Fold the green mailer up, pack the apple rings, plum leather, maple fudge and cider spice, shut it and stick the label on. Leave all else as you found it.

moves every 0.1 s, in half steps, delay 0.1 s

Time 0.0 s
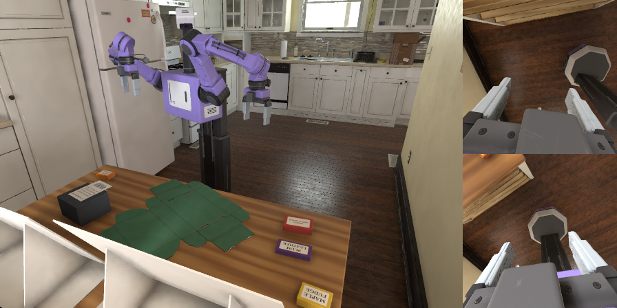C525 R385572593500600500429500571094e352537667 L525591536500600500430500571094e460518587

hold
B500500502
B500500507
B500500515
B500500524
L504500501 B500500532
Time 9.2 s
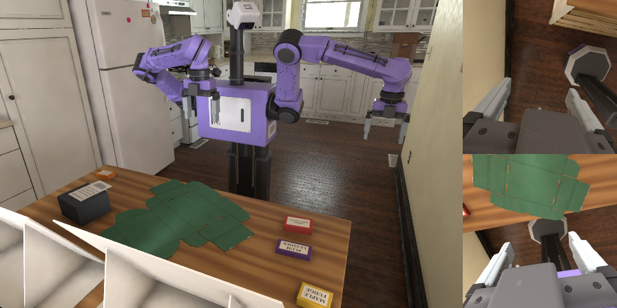C525 R475572486500600500410500543094e419537546 L626591480500600500410500544094e548518506

E485503
E457508
E423515
E392521
E374525
E370526
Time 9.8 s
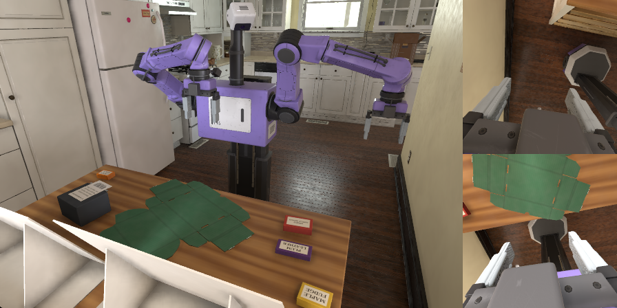C525 R475572486500600500410500543094e419537546 L626591480500600500410500544094e548518506

E383524
E410518
E445511
hold
hold
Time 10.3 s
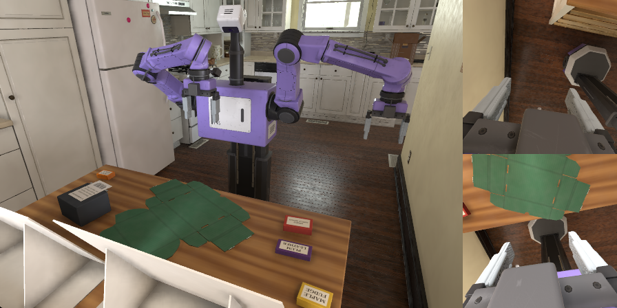C525 R475572486500600500410500543094e419537546 L626590480500600500410500544094e548518506

hold
hold
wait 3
R499500498498502501500
R496502491494504502500
R491504480488506507500
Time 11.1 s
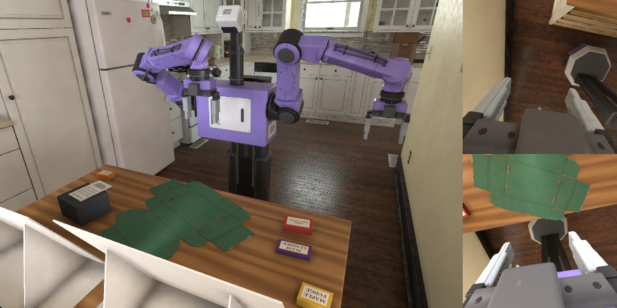C525 R475572486500600499410500544094e419537546 L626590480500600500410500544094e548518506

R487506469481510512500e507488506
R485506459474512515500e508484509
R480506448468516516500e509480511
R476502438459518517500e510480513
R471496427453518518500e511476517
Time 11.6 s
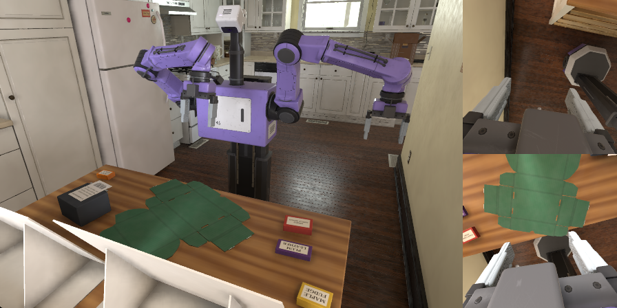C525 R471574476487597479415501553094e420533548 L626590480500600500410500544094e548518506

R471488421447518518500e514474518
R470478415440516517500e515472520
R473468411435512515500e514472522
R478458412432508509500e515472524
R485448413430502504500e514472527
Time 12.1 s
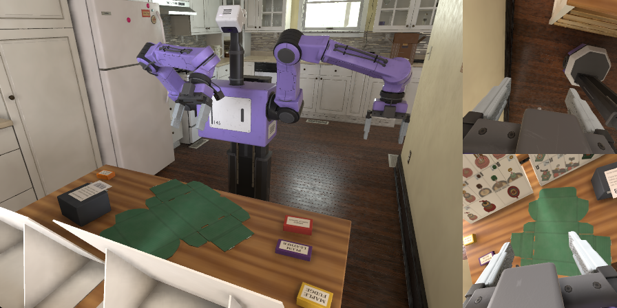C525 R464569456472575440421518559094e424527552 L626591480500600500410500544094e548518506

R494442418430496499500e514472529
R503438425432486494500e512472529
R514440435438478487500e508476529
R526448448445468482500e504478529
R536460463455460476500e499484524
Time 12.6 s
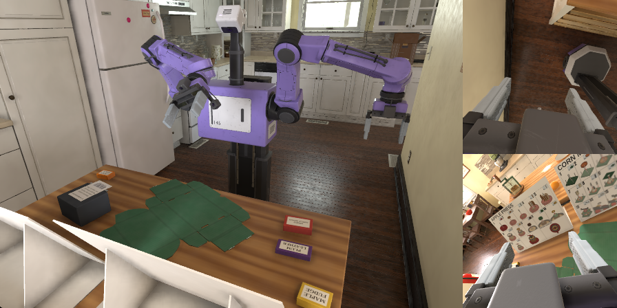C525 R466556440484538409419548534094e427522558 L626591480500600500410500544094e548518506

R544478477469452472500e494488522
R548498490484448468500e487496516
R548520506499446468500e481502510
R544542521515448470500e472508505
R532564534530450472500e468512501
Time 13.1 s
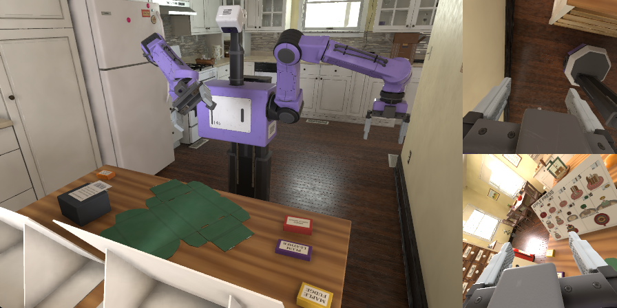C525 R476556438528526408427569498094e424521561 L626590480500600500410500544094e548518506

R517582545540456477500e465516500
R499602555551462483500e464520498
R482614564559470490500e464524496
R462624570566480498500e463526494
R444626574570490505500e465524495
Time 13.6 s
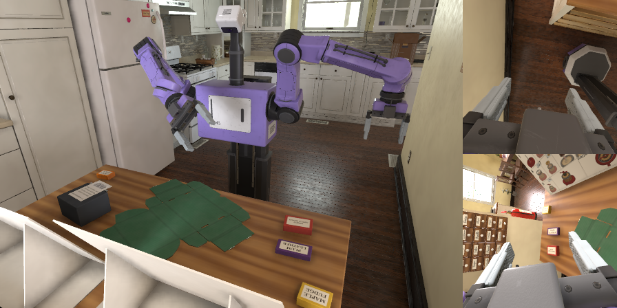C525 R476578450555552435437577508094e416525561 L626591480500600500410500544094e548518506

R425626575571498513500e467524494
R411622577568506521500e470524495
R399614575564512527500e471524497
R392604574558518530500e473524498
R388590569553520532500e477522497
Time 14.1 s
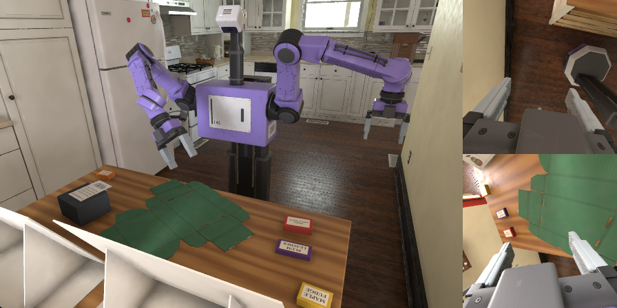C525 R456605467542585468428552546094e408531560 L626591480500600500410500544094e548518506

R388578565547522534500e480520498
R392562559541524535500e481518497
R400550551534524533500e484516498
R410540545528522531500e487514499
R422532537522518527500e490512498
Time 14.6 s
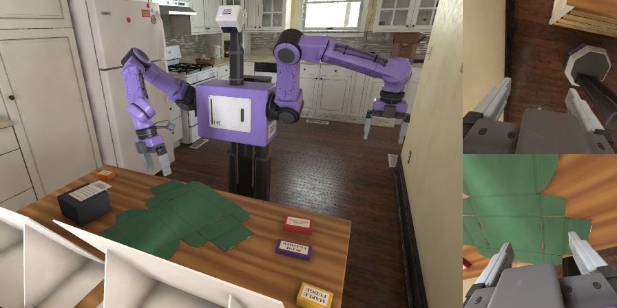C525 R432619480514599491430516570094e404535560 L626590480500600500410500544094e548518506

R434524530517516525500e493510499
R450516521512512519500e493508499
R467508514507508512500e496506500
R483504507505504507500e497502499
hold
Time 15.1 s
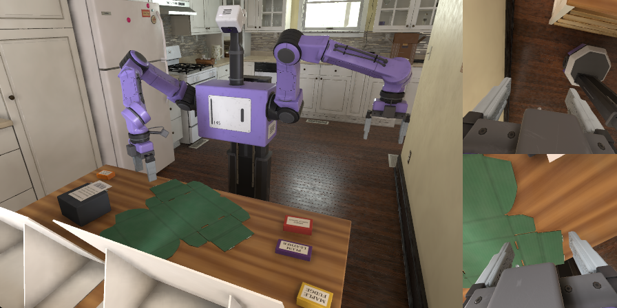C525 R421623485501600500436501576094e402536560 L626590480500600500410500544094e548518506

hold
hold
hold
R501532502 L458514487500504500500
R501564502498500501500 L417530472500508500500
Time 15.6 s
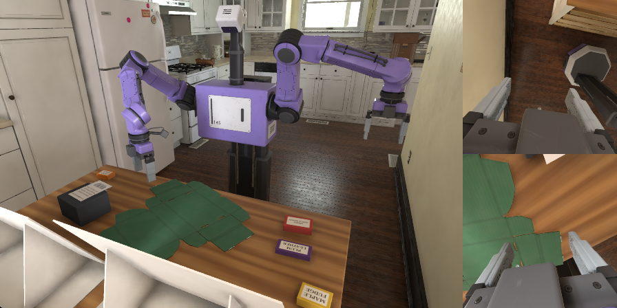C525 R422624485500600500436500576094e402537560 L624591479500600500410500544094e547518507

R498590501 L386540461500512500500e415518514
R495588498 L386540461500512500500
R498560501 L423528476e455506521
R503526501 L466514491e494488526
R503504503500500500460 L492504497499502503469e517478530
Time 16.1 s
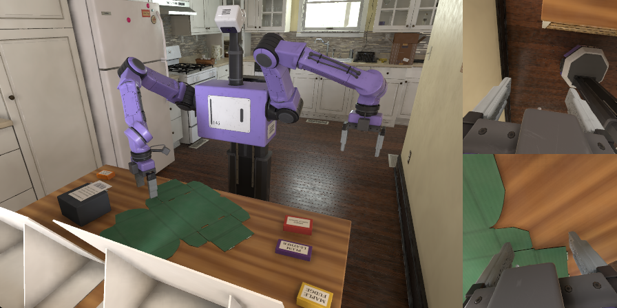C525 R421640485500600500436500577094e402542555 L604598472501600500414500550094e533520511

R503504503500500500460 L467514488499504503500e496488528
R500512500500500500460 L429526476500508500500e469502524
R497516497500500500460 L427524477e477498527
R495510498500500500460 L457512486e510482533
R500502500500500500460 Le540468537
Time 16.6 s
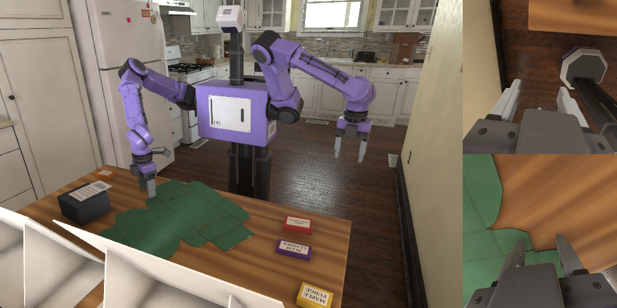C525 R421642485500600500436500576034e402543554 L593602468501600500415500553063e532518517

R505496502498500501467 L500502500499502503468e548468536
L467514490498506501500e518482527
L422530474500508500467e483500516
L389538462500510500500e457514507
L379542460500512500500e463514505
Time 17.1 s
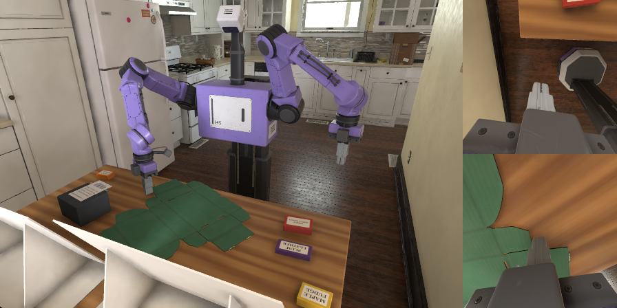C525 R421642485500600499436500576000e402543554 L582607465500600500418500557000e533515522

L381544461500514500500e476510504
L385544464501514502500e487504501
L386544461499512503500e504500494
L383542460499512503500e510500487
L381542459498512501500e515502479
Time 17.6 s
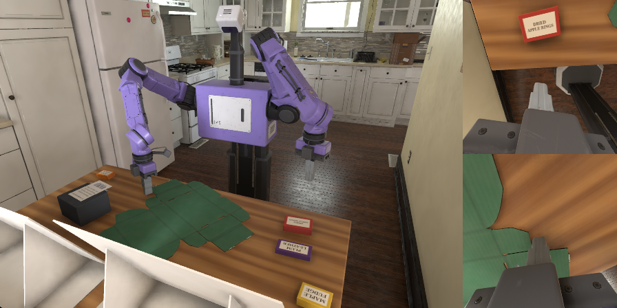C525 R422642485500600499436500576000e402543554 L556617456501600500424500565000e530516522

L381542459498512501500e513506469
L381542459499512503500e501514462
L381544461499512503500e496522454
L381544461499512503500e490528452
L383546460501512502500e489534448
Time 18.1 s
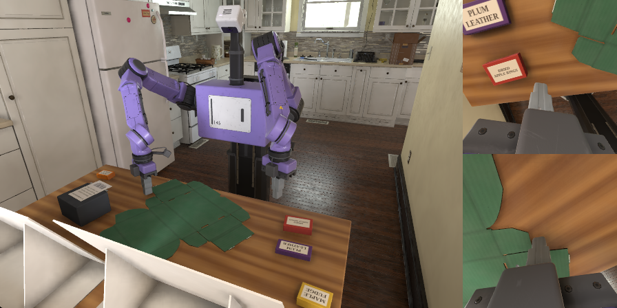C525 R421642485500600499436500576000e402543554 L529627447501600500431500572000e530520513

L396558464500512500500e475546446
L413574469498510501500e474552444
L445570482e484544452
L474554489499502503500e499528466
L494528496e505512481
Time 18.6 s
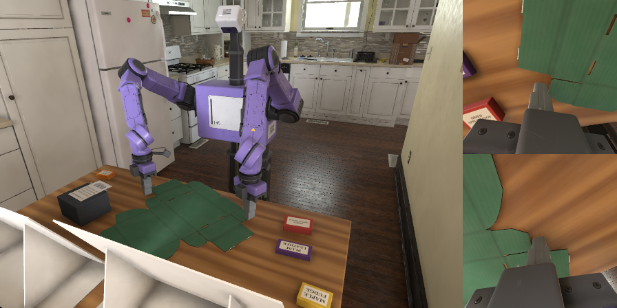C525 R421642485500600499436500576000e402543554 L512641441501600500435500576000e526530502

hold
hold
hold
hold
R502508499 L503510501
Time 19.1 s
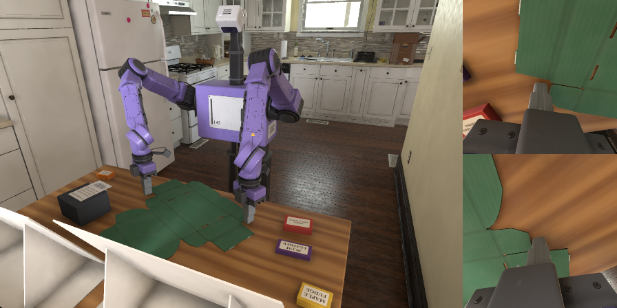C525 R421642485500600499436500576000e402543554 L512642441500600500435500576000e527530501

R503518501e496512495 L505518502
R503524501 L505524502
R500524500 L502522499
R500514500 L500516500
hold
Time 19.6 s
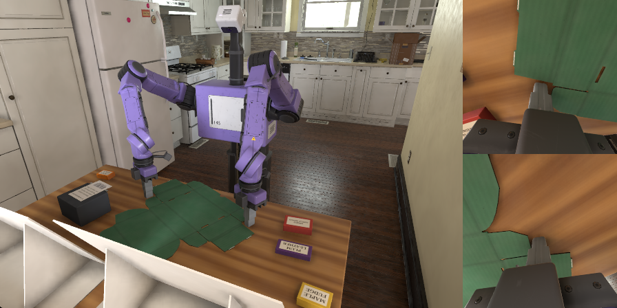C525 R422645485500600499436500576000e402545553 L512645441500600500435500576000e526532499

hold
R504504500 L494504500
R508498499502498499500 L491500504
R507498497502494499500 L491498515500494500500
R501498493500490500500 L495498528500490500500
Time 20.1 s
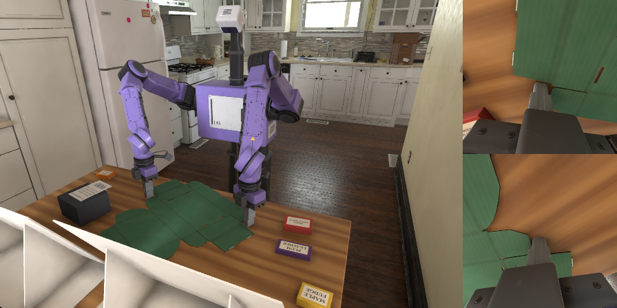C525 R423645485500600500434500576000e402545552 L511645442500600500435500576000e526532500

R492498491500484500500 L503498544500484500500
R485498489500478500500 L509498557500478500500e502474530
R481500486500474500500 L511500567500474500500e509470531
R482500484500472500500 L511500571500472500500
R486500482500472500500 L508500575500472500500e511470537
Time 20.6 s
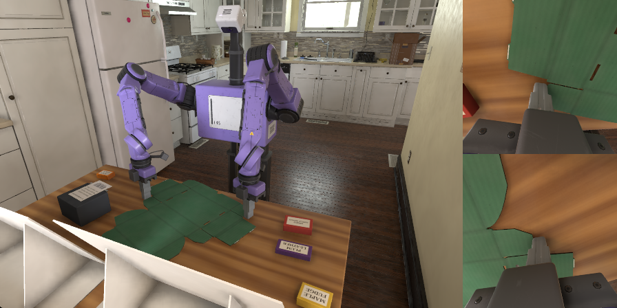C525 R420645482500600500423500563000e401548552 L513645455500600500423500563000e526526507

R488500481500472500500 L507500577500472500500e511472537
R490498482500472500500 L503500575501472502500e514474533
R493500483499474498500 L503500568503474501500e511478530
R494500485498478501500 L500500556502478499500e506484526
R497500488498484501500 L499500544502484499500e501488523
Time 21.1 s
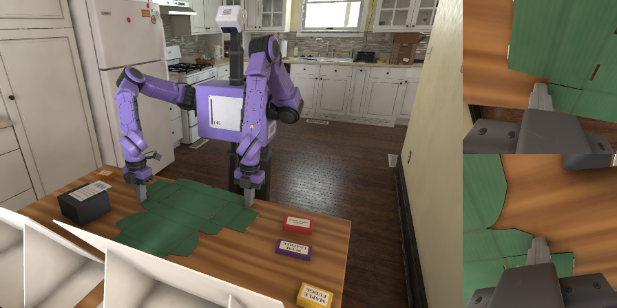C525 R417645478500600500411500546000e399552551 L514645471500600500411500546000e528520515

R499500492500490500500 L500500526500490500500
hold
hold
L500500500
hold
R500496500 L498498501
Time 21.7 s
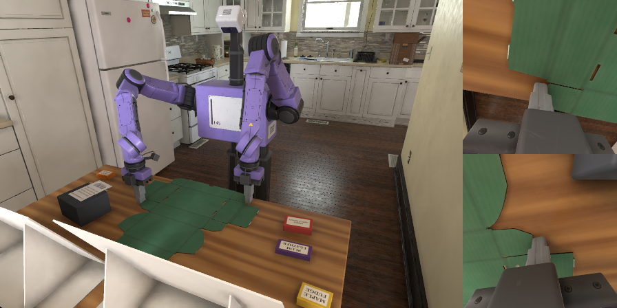C525 R417645477500600500409500542000e400553550 L514645474500600500409500542000e528519517

R500486500 L498486501e512492503
R507474501 L494474502501500502500e523484508
R538474503 L468472518503504507500e525484509
R577482507500502500540 L442480533505508511540
R612492509499502498540e534478479 L440490528505508511540
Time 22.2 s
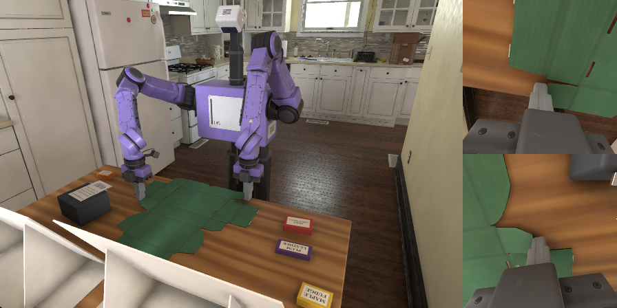C525 R418641477498600500410498543000e402549550 L512641476500600501410499543000e531517520

R619498510501504497540e539482475 L462502514503504507540
R610494508501504497540e540482477 L490508502502502504531
R608494509499504498534e546482476 L498510501
R605502508e549488473 L501506502
R595514510500502500500e548496471
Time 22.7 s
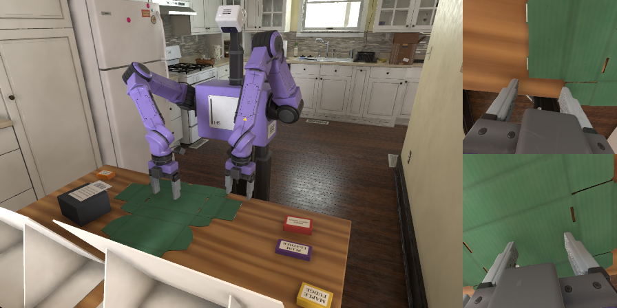C525 R445640479499600499411500545080e412545544 L505642479495600503411494546070e531517518

R563522506
R529526503
R504530500
R498532501
R498522501
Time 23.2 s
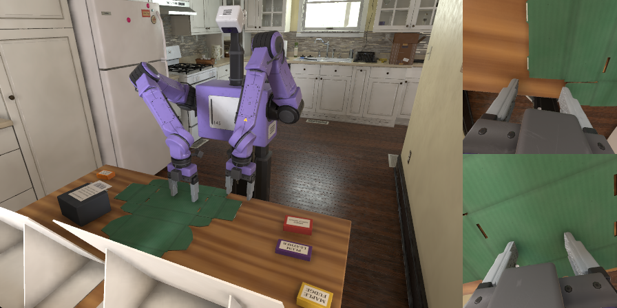C525 R456645480500600500411500546080e417546540 L505642479495600502411494546070e531517518

hold
hold
L498502496
hold
hold
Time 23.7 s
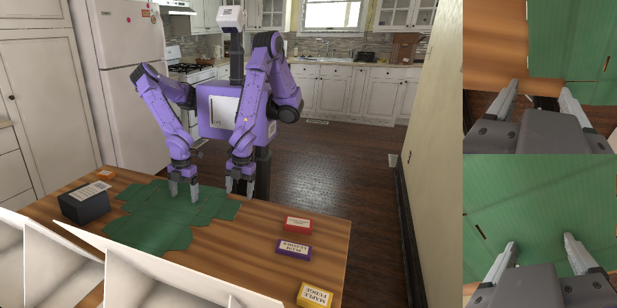C525 R456645480500600499411500546080e417546540 L505642479495600502411494546070e531517518

hold
L498502494
hold
L498502494
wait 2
R498500501 L498500496
R492480501 L493498499502498499500
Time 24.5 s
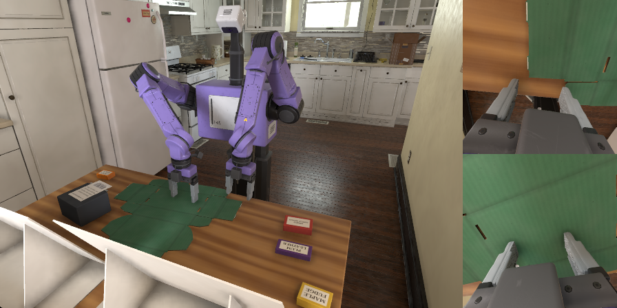C525 R456645480500600499411500546080e417546540 L505642479495600502411494546070e531518518

R464472502500492500500 L465496515500490500500e489500509
R432470505500482500500e449498534 L434494534500484500500e482500514
R413490511500478500500 L412492548500478500500e480502515
R415508510500478500500 L412494548500478500500e482506510
R443520504500486500500 L440498532500484500500e490504502
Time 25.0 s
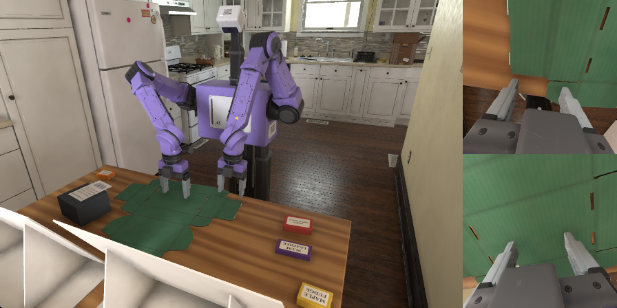C525 R444641481500600500407500536080e407546547 L494641484495600502407494536070e528518521

R474524500 L473504514e499502492
R497528499 L494506502e505502485
R503530501 L502508499
R501522502
hold
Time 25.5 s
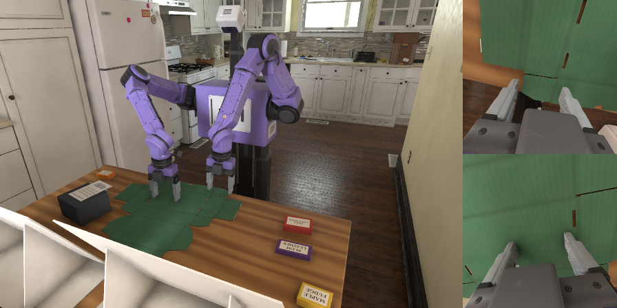C525 R439645481500600499405500532080e405549547 L488641488495600502405494532070e527519519

L498504496
hold
hold
L498508496
L498514496
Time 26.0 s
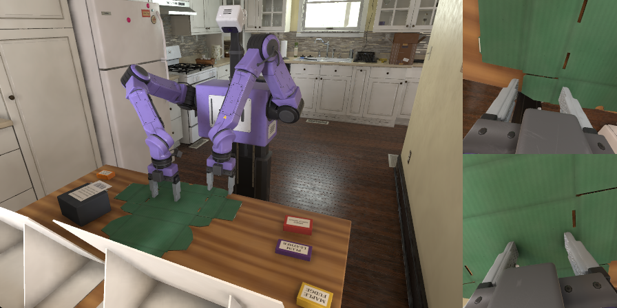C525 R439645481500600499405500532080e406549547 L488642487495600502405494532070e527519519

L498518496
L497518497
L492512501
L486506504e499504492
L486504502501500502500e506502489
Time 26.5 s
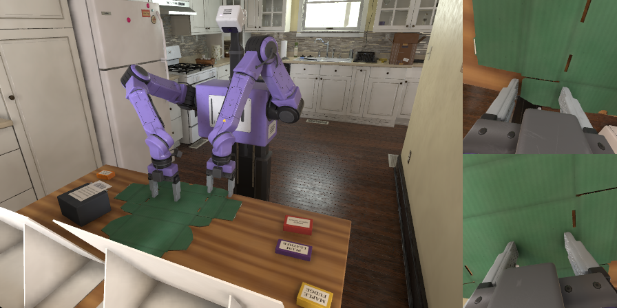C525 R439645481500600499405500532080e405549547 L488645487495600501405495532071e525521518

L487500501e510500487
L489494500
L493488499
L491480499
L489476500
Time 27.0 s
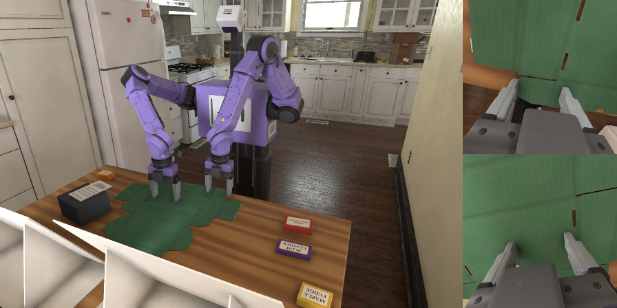C525 R439645481500600499405500532080e405549547 L487643488495600502405495532071e527520517

L487472501
L484472503
L480470504e518490506
L479474502e521492498
L497488497e521494489
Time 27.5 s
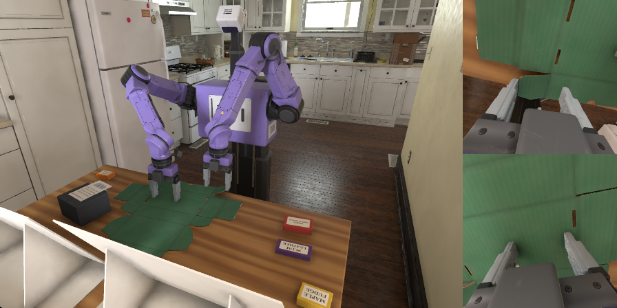C525 R439645481500600499405500532080e405549547 L485637489495600502405495532071e530517519

L516510491
L523532488
L516546491
L505542496
L496532500
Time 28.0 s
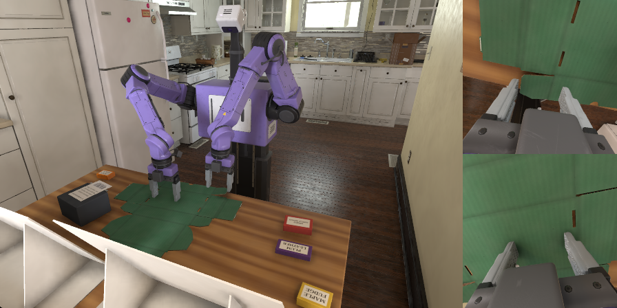C525 R439645481500600499405500532080e405549547 L487641488494600502405494532070e530519515

hold
hold
hold
L495494498
L491484499
